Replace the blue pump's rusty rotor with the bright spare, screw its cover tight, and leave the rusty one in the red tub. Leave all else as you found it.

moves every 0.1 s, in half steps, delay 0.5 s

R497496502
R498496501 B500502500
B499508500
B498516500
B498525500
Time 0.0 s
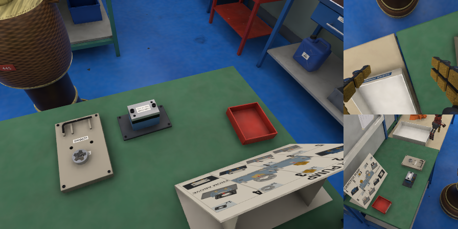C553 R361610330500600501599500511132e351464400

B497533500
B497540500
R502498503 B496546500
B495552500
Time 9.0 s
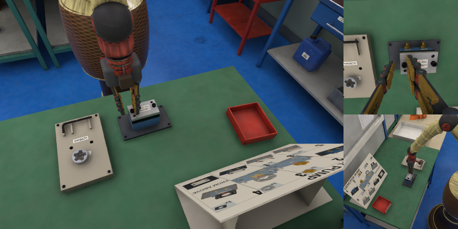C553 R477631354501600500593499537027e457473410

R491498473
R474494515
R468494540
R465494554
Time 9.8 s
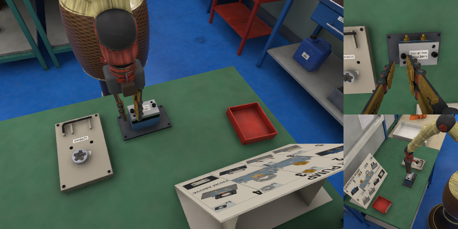C553 R480631347501600500593499536027e459476407

R530498433
R515498440
R492498475
R476496514
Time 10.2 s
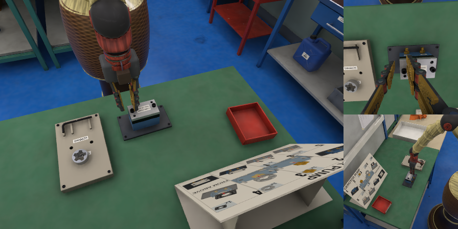C553 R476631357502600500593499537026e457473411

R470494539
R465496554
R467496555
R484498543
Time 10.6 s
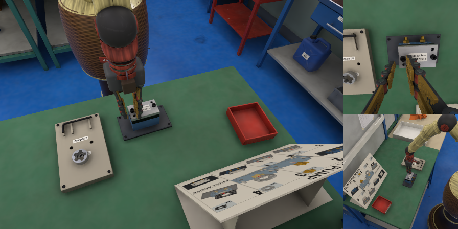C553 R480631347500600501593500537027e460477406

R501498521
R519498470
R530498433
R513498441
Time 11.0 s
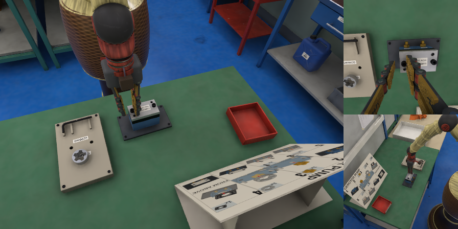C553 R477631352501600500593499537028e458475409

R490498476
R475494517
R470494539
R465494554
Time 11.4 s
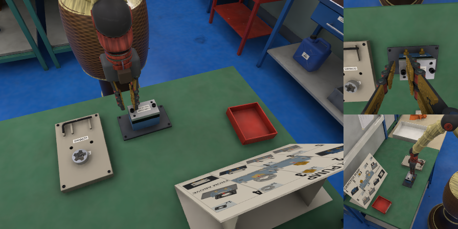C553 R477631355501600500593499537026e458474410

R467496555
R484496543
R500498519
R519498470
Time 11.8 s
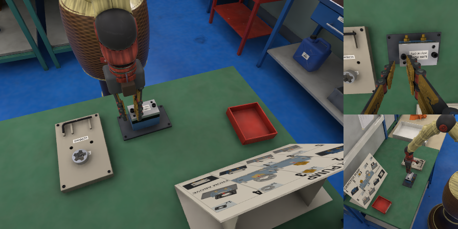C553 R480631348501600500593499537027e459477407

R530498433
R515498440
R490498476
R476494514
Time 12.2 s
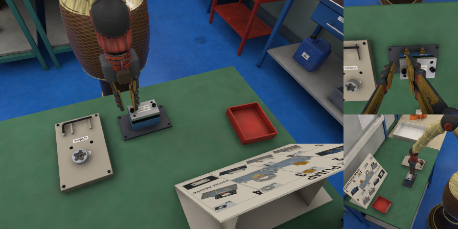C553 R476631357501600500593499537026e457473411

R470494539
R465494554
R467496555
R483496545
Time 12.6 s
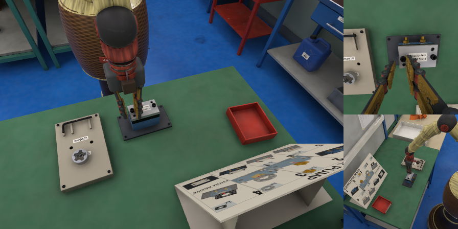C553 R480631347500600501593500537026e460477406

R499494522
R520496467
R531498428
R514498442
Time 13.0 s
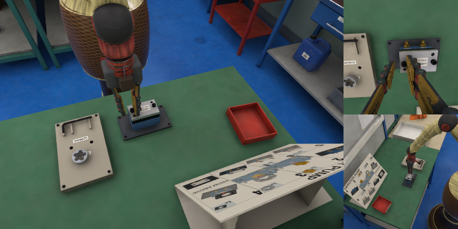C553 R477631353501600499593499537030e457474410

R489498486
R472494524
R467494543
R467494550
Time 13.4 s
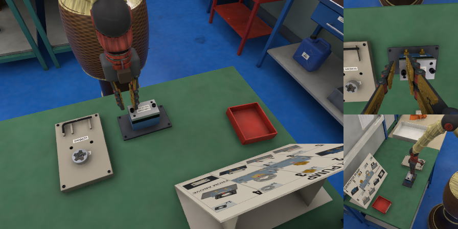C553 R477631355501600500593499537026e458474410

R471496545
R483496541
R495496526
R501496513
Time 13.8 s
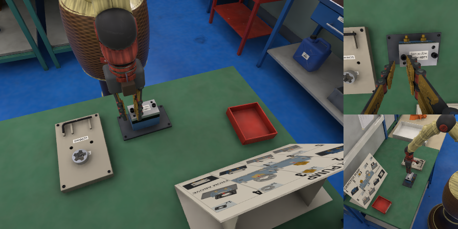C553 R479631349501600500593499536027e458475408

hold
hold
hold
hold
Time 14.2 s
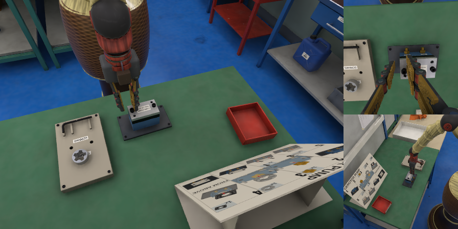C553 R476631357501600500593499537026e457473412

hold
R497490502
R501484502500502500500
R511478503500516500500
